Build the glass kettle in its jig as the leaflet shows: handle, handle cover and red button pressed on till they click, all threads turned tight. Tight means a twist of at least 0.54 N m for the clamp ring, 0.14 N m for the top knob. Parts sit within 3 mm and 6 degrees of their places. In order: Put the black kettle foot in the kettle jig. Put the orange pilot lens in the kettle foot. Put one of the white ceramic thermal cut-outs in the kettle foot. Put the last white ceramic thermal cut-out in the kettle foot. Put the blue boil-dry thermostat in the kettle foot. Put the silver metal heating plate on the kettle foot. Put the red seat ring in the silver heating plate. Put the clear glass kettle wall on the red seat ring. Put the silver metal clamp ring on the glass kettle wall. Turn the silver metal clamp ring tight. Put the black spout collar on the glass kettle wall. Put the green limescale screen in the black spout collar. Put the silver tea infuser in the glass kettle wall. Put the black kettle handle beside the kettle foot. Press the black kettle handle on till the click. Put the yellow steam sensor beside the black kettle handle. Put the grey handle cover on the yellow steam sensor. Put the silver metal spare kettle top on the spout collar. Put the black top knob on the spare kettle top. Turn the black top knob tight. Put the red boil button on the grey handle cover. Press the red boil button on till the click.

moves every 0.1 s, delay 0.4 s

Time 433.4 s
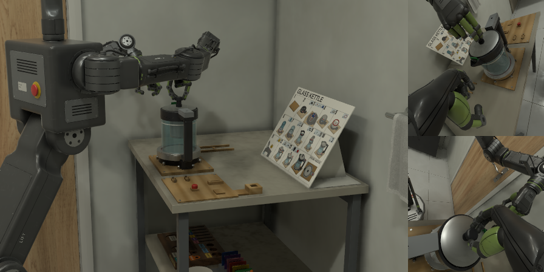C514 R478594777500600500408500540021t515529624i524566625m507564625r490540562l479539556e488556698 L445601815500600500409500541020t517477606i517428607m506456574r490460566l479461560e362579796

R499509497499543501500t507534486m498483493l500501498
R499509497499542501500
R499509498498542500500t509534485i496482494r499501499l500501499e499494501
R499509498498542500500e495509511
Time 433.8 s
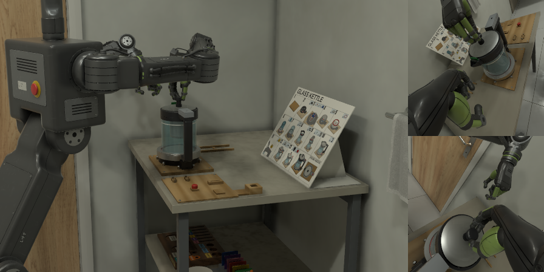C514 R478595777500600501445500583020t513529624i525565625m507564625r490540559l479540554e499555684 L445601815500600500409500541020t517477606i517428607m506456574r490460566l479461560e362579796

R499509498498545500500e491509517
R499509498498549500500m500484493r500501499e484500526
R499509499498552500500t505534485e478495532
R499509499498553500500e472496537
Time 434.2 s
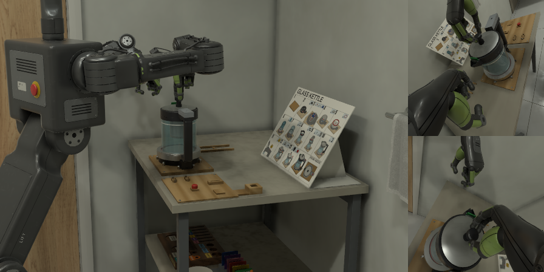C514 R478594776500600501504499600020t512529624i525565625m506564625r490541557l478541552e501549679 L445601814500600500409500541020t517477606i517428607m506456574r490460566l479461560e363579796

R499510500498554500500e466497540
R499510499497553500500e463500538
R499509499498538500500e471503528
R499509498498517500500
